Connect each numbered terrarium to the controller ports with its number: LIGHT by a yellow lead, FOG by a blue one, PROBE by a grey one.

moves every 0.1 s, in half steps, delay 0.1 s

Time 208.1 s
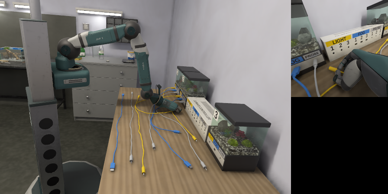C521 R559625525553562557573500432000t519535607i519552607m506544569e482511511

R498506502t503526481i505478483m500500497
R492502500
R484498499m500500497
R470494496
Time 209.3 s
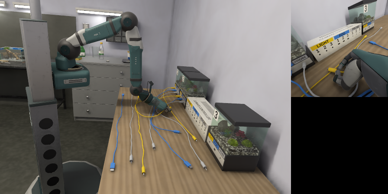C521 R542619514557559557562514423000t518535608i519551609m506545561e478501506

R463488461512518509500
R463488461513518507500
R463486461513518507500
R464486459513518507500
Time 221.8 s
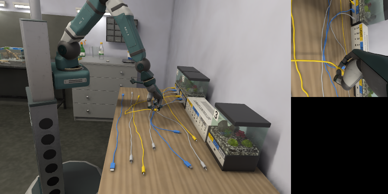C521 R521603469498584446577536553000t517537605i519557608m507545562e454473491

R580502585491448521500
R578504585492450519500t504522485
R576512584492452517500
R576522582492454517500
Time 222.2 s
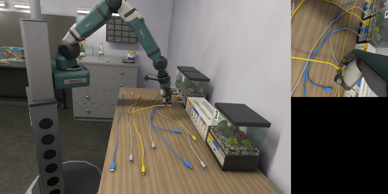C521 R538603486507580441546550573000t516538605i519557608m507545562e463480499

R575536578492454517500
R572544575493456515500
R567546570493460513500
R560542562495464513500
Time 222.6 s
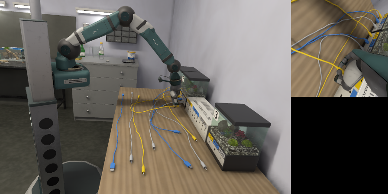C521 R554611502517578440513558580000t516538605i519557608m507545562e475494507

R545532547496474509500
R528518529497484503500
R513506515500492502500
R505502505t505521486i504479484
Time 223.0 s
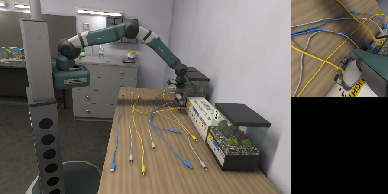C521 R563617511522578442496561580000t516538605i519557608m507545562e482509513

Rt505517490i504482488
Rt504513493i503485491m500501498
R498500500t503510495i502489493m500500499
hold
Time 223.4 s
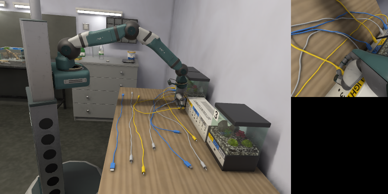C521 R563617511522578442495561579000t518537606i518557608m507546561e482510513

Rm500499501
hold
R502500498
R507504495499500504500
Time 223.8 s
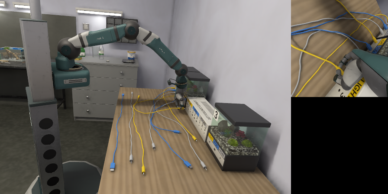C521 R563617511522578442495561579000t518537606i520557608m507545562e482510513

R512508490499502506500
R516506491499502504500
R515502497
R512498501
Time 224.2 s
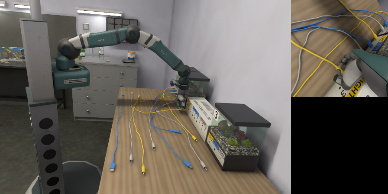C521 R565618510519579441494561579000t518537606i520557608m507545562e484515513

R510500502500500500500
R510500500
R510500500
R508500500
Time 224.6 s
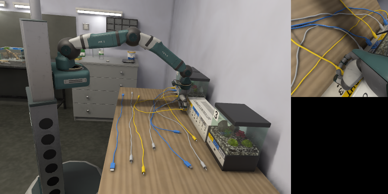C521 R568618510519579441494561579000t518537606i520557608m507545562e485518513

R506500501t502512493i501487492m500500501
R506498501t503515492i502485491
Rt503517490i502483489
Rt502519488i502481487
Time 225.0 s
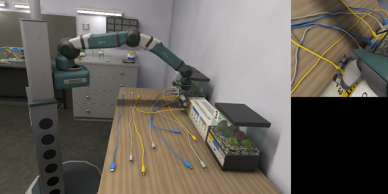C521 R568618510519579441494561579000t519537606i519557608m507545563e485519513

R506498499t502521486i504480485
Rt501523484i505478484
Rt501523484
R502498500
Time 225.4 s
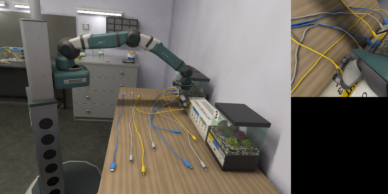C521 R568618510519579441494561579000t521537606i519557608m507545563e485519513

R498498500
R492498498
R488500499t501521485i505480485
R488500499t501518488i504483488m500501499
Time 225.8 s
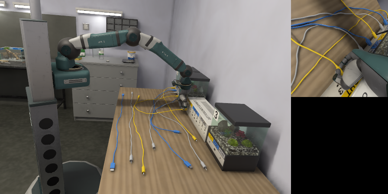C521 R567618510519579441494561579000t520537606i519557608m507545563e485518513

Rt500514492i503486492m500501498
R498498500t499510494i502489494
Rm500499500
Rt500511494
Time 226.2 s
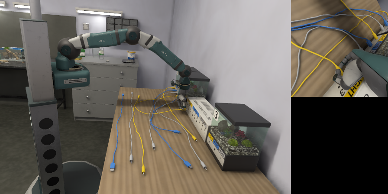C521 R566618510519579441494561579000t520537606i518557608m507546561e484516513

hold
R500500502500498502500
R502498502499484506500
R503498505497474512500
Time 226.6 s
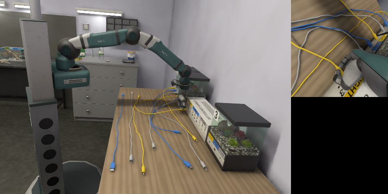C521 R566618510519579441492561579000t519536606i518557608m507545562e484516513

R505498503498480508500
R508500502499492504500
R508498500
R510500500
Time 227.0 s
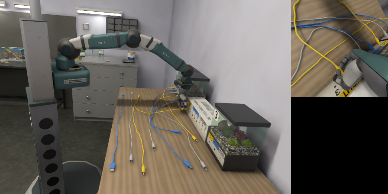C521 R568618511522579443480561577000t519536606i518557608m507545562e485520513

R508500500
R506500499
Rt500514492i503487492m500500501
Rt500516490i503485490
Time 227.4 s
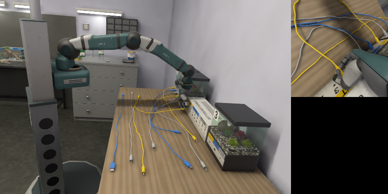C521 R569618511522579443480561577000t520536606i518557608m507545562e486523513

R504500501t501519488i504483488
Rt501521487i504481487
Rt501523484i505479485
Ri505478484
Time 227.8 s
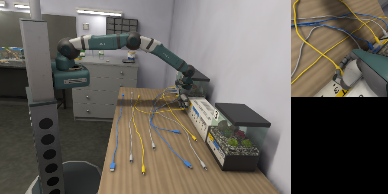C521 R569618511522579443480561577000t520537606i519557608m507545563e486523513

R504500501500500498500t501523483
R504500501499496494500
R504500501500490490500
R504498501499488485500
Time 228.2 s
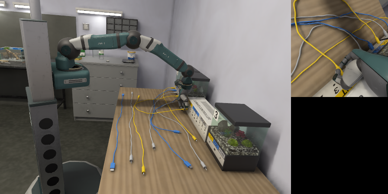C521 R569618511524579443480561576000t520537606i519557608m507545563e485522513

R504498501499488485500
R503496503499490485500
R503494503499490485500
R503494503499488485500
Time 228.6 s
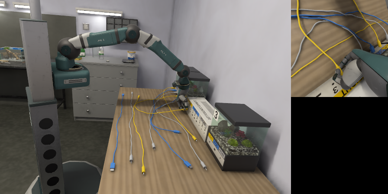C521 R569618511536576446480563575000t521537606i518557608m507545563e484515513

R505494503499488487500
R509492504
R511492505499498496500
R516492503
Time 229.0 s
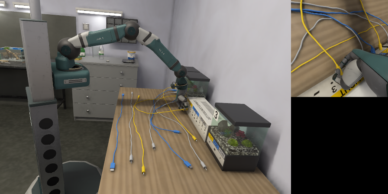C521 R570618511546572448479566573000t521537606i519557608m507545563e482511513

R518492502
R520492502
R520492502
R520492502
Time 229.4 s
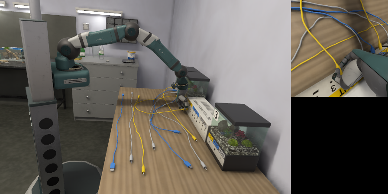C521 R571618511546572448479566573000t523538605i519557608m507545563e483512513

R520492502
R514492501
R508492500
R508492502
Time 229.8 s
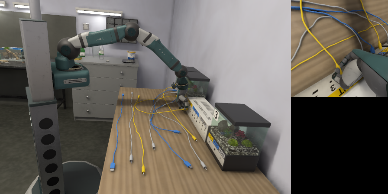C521 R571618511546572448479566572000t524538605i519557608m507545563e483512513

R508492502
hold
hold
R506490501
R506486501500500500500
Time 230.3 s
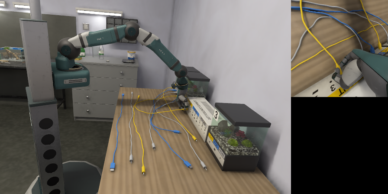C521 R571618511546572448480566572000t524538605i518557608m507545563e482511513

R508486502
R512488503
R516488501
R522488503
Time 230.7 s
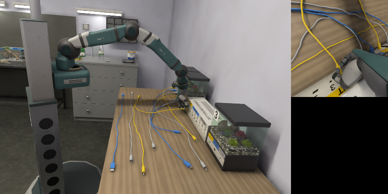C521 R571617511545572448478566572000t523538605i518557609m507545563e482511513

R522488501
R520488502
R522490501
hold
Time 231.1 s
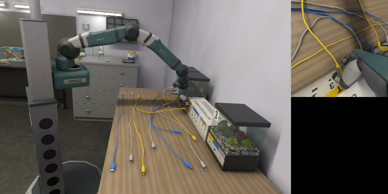C521 R572617511545572448478566572000t523539605i518558609m507545563e483513513

R514490501
R510490500
R508490500t498521485i506477482
hold
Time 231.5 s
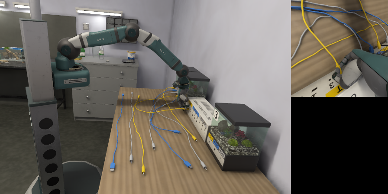C521 R572617511545572448478566572000t524539605i518558609m507545563e483512513

hold
R504494501t498516489i504481487
R500500500500500500500t499506497i501493497
R498500500t500499500i500501500
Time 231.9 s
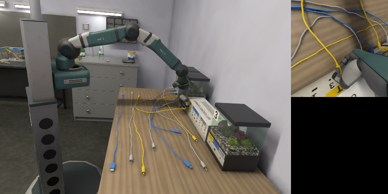C521 R572617511546572448479566572000t523538606i518558609m507545563e483512513

R498498500t500497500i499503500
R498498500t501495501i500505500
R496496499t496482500i498516498m500499505
R492492500t495476506i497527505m500499506
